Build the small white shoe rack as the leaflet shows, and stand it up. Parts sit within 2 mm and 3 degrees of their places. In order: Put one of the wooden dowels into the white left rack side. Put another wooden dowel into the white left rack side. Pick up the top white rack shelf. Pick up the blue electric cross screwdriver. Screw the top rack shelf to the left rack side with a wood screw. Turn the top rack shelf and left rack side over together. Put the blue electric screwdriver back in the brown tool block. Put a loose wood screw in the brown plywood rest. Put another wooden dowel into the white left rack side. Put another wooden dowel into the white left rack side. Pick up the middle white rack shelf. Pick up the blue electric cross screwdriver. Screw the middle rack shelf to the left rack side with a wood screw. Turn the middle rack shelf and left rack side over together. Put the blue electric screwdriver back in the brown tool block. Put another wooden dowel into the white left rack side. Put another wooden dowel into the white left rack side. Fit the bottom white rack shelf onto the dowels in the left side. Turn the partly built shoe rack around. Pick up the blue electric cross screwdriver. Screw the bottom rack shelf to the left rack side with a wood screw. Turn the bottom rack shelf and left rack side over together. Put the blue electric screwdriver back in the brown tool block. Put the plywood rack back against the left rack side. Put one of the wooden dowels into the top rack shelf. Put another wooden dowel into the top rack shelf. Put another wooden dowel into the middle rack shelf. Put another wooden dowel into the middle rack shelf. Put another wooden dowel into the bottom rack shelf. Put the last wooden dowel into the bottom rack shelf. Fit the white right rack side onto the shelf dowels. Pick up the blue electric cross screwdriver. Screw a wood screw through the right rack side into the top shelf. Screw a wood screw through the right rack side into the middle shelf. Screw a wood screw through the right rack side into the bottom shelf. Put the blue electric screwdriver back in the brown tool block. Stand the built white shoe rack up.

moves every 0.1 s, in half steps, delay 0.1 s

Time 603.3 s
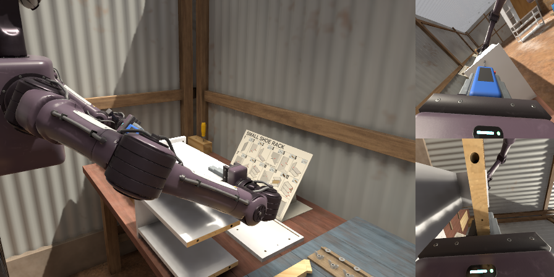C518 R501597462441500581500400500016e471553368 L430596546558501419442571459042e327542575

hold
hold
hold
hold
L503496490
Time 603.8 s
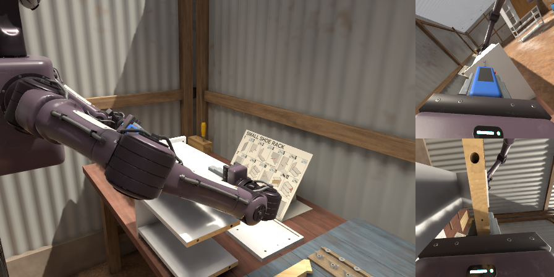C518 R501597462441500581500400500016e471553368 L430596546558502419442571460042e327542575

L509496481
L513496474
L512494472
L512494470
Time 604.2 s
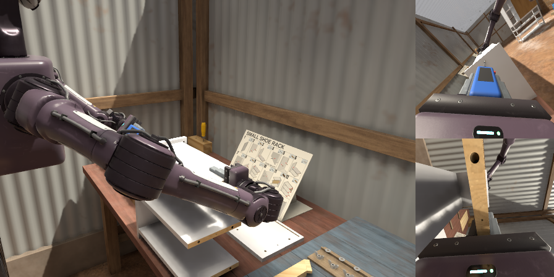C518 R502598461441499581500400500016e471553368 L431596545559501419442570459042e328543575

R484492512 L512494470
L512494470
L512494470
L512494472
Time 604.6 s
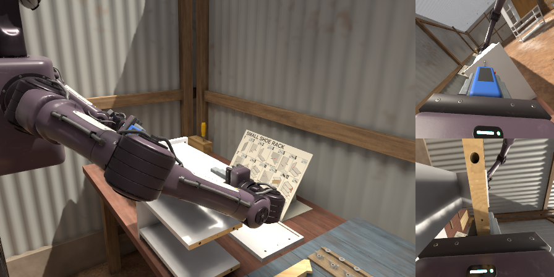C518 R503598459442499581500400500016e471554368 L432596543559501419442570459042e328543575

hold
hold
hold
hold
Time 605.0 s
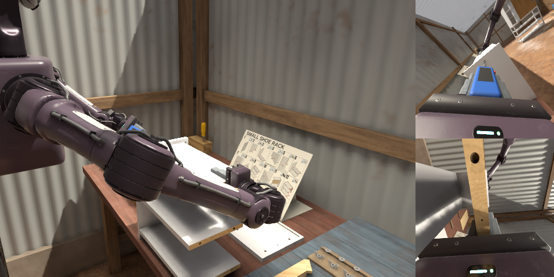C518 R503598459442500581500400500016e471553368 L432596543558501419442570459042e329543575

hold
L511494476
hold
L511494474
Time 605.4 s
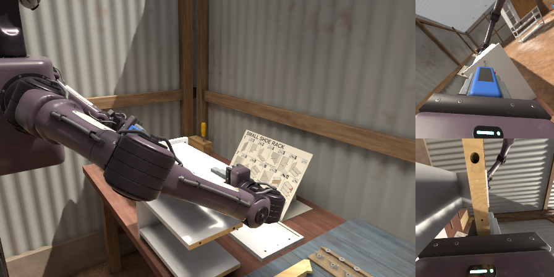C518 R503597459442500581500400500016e471553368 L432596542558501419441570459042e329543575

hold
hold
L511494476
hold
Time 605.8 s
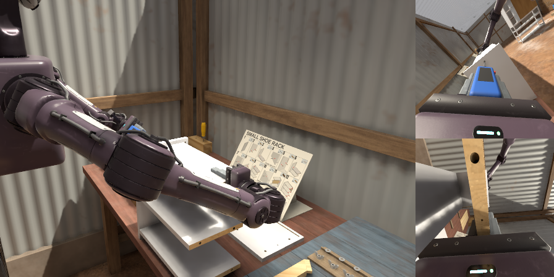C518 R503597459442500581500400500016e471553368 L433596542558501419441570459042e329543575

L511494476
L511494476
L511494474
hold
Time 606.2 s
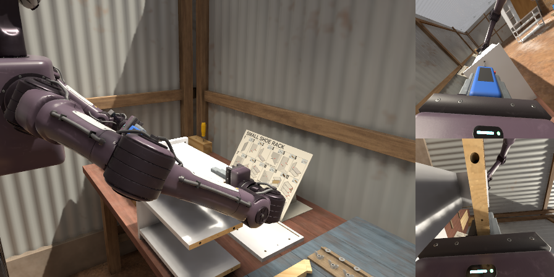C518 R503597459442500581500400500016e471553368 L433596542558501419441570459042e329543575

L511494476
L511494476
L511494474
L511494474
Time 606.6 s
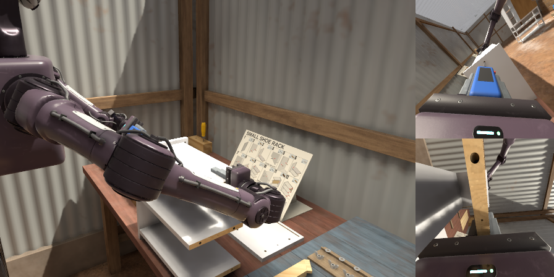C518 R503597459442500581500400500016e471553368 L433596542558501419441570459042e329543575

hold
L513494474
hold
hold
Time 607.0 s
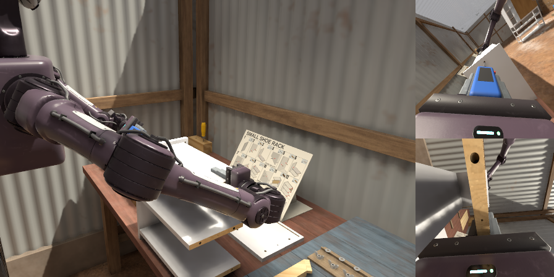C518 R503598459442500581500400500016e471554368 L433596541558501419441570459042e329543575

hold
L513494474
hold
hold
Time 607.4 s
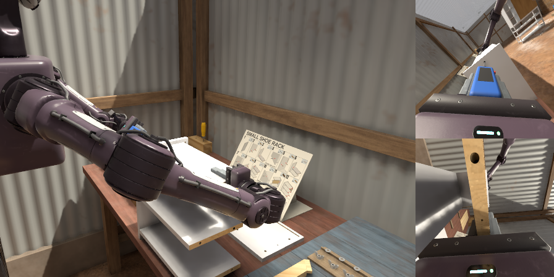C518 R503597459442500581500400500016e471553368 L433596541558501419441570459042e330543575

hold
L513494474
hold
hold
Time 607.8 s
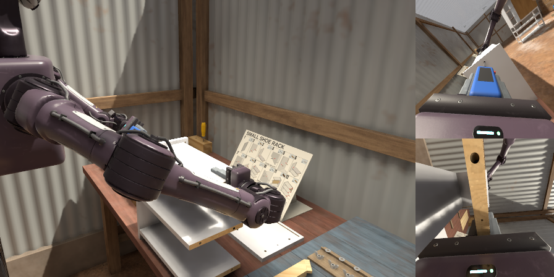C518 R503598459442500581500400500016e471554368 L434596541558501419441570459042e330543575

hold
L511494474
hold
hold
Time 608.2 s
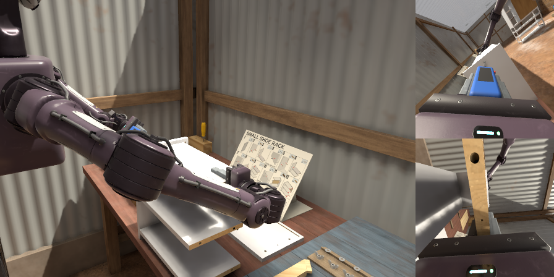C518 R503598459442500581500400500016e471553368 L434596540558501419441570459042e330543575

L511494476
hold
L513494474
hold
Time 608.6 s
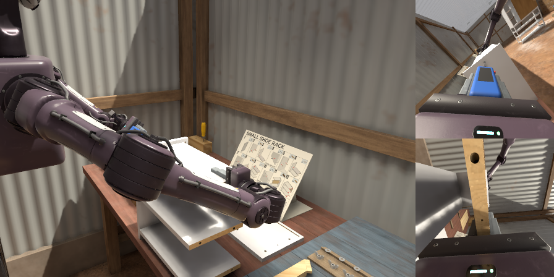C518 R503597459442500581500400500016e471553368 L434596540558501419441569459042e330543575

L511494476
hold
L511494476
hold
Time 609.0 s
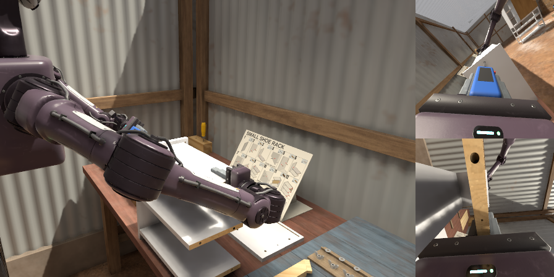C518 R503597459442500581500400500016e471553368 L434596540558501419441569459042e330543575

L511494474
hold
hold
L511492476
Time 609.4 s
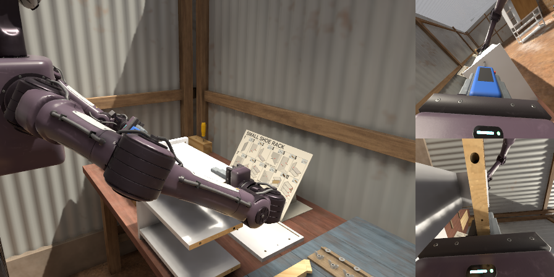C518 R503598459442500581500400500016e471553368 L434596540558501419441569458042e330543575

hold
L511494476503500495500
L511494474
hold
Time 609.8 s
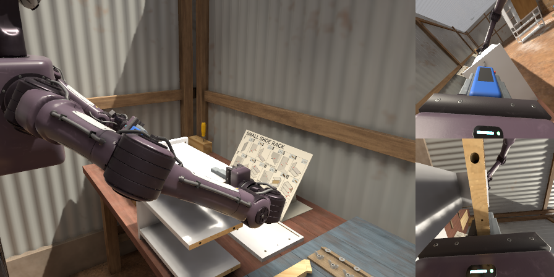C518 R503597459442500581500400500016e471553368 L434596539558501419441569459042e330543575

L511494476
L511494476
hold
L511494474
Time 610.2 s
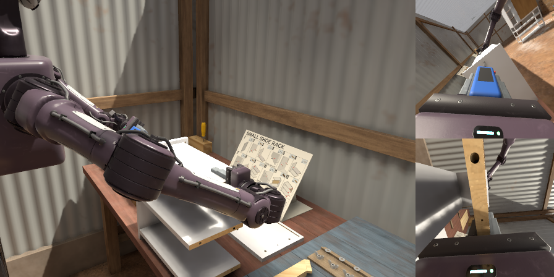C518 R503597459442500581500400500016e471553368 L435596539558501419441569459042e330543576

hold
L511494476
L511494476
hold
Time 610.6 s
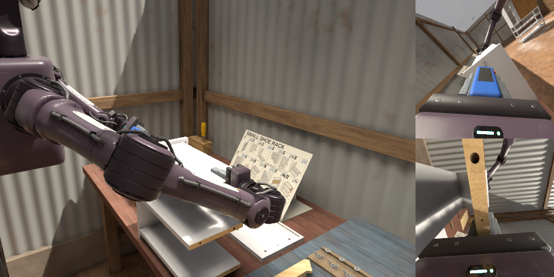C518 R503598459442500581500400500016e471553368 L435596539558501419441569459042e330543576

hold
L511494476
hold
hold
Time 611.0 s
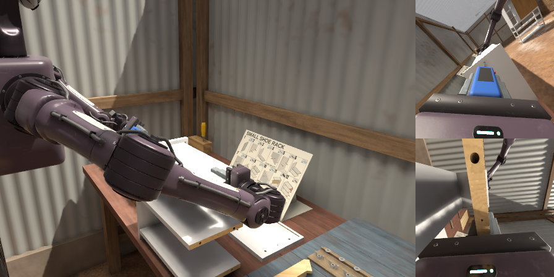C518 R503598459442500581500400500016e471554368 L435596539558501419441569459042e330543576

hold
hold
hold
L511494476
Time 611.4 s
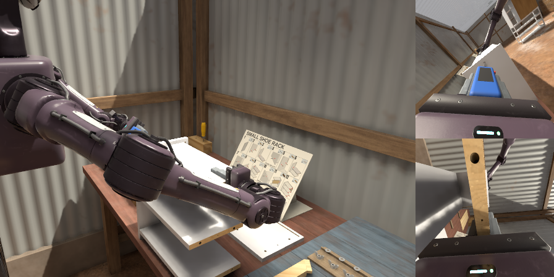C518 R503598459442499581500400500016e471554368 L435596539558501419441569459042e330543576

hold
hold
hold
L502494488
L492494501
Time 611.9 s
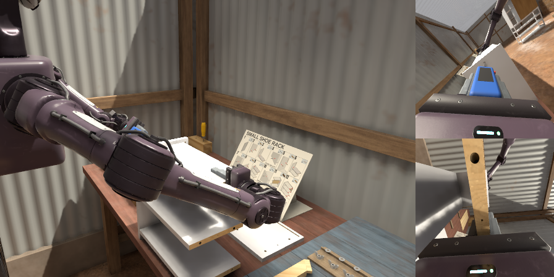C518 R503598459442499581500400500016e471554368 L435596539558501419441569458042e331543576

L485494510
L480494519
L474494528
L467496539
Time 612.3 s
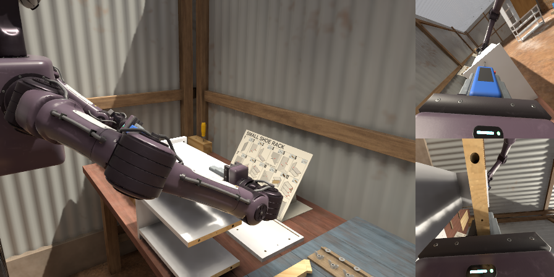C518 R502597461442500581500400500016e471553368 L431596543558502419442571460042e327542575

L459496556
L450496574
L439498585
L434496590
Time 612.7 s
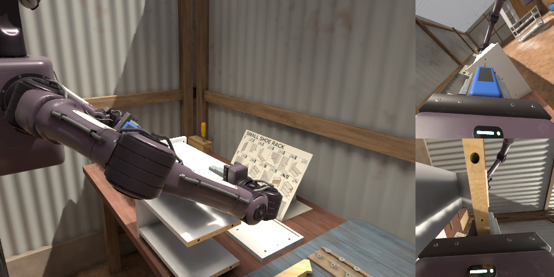C518 R502597461442500581500400500016e471552368 L422596558558502419442571460042e322544573

L438496579
R492494503 L446498564
R489488510498500498500 L460498546
R482480517495500497500 L474498532
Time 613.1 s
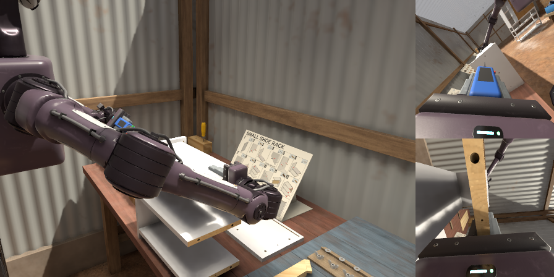C518 R501596462442501581499400501016e471551368 L410595573558502419442571460042e319550571

R474464528491500493500 L486498516
R469452537487500492500
R477442525484500488500e495452491
R496436501480500485500e492460485
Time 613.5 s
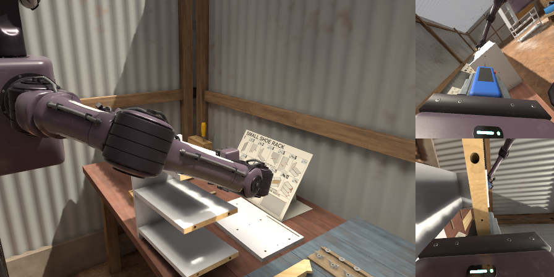C518 R496588470442514580492401511016e471541366 L409596576558501419442571459042e318552571

R522436467477500483500e491460493
R540442442477502483500e496450501
R550448435477502483500e504446514
R546454441475504481500e509450521
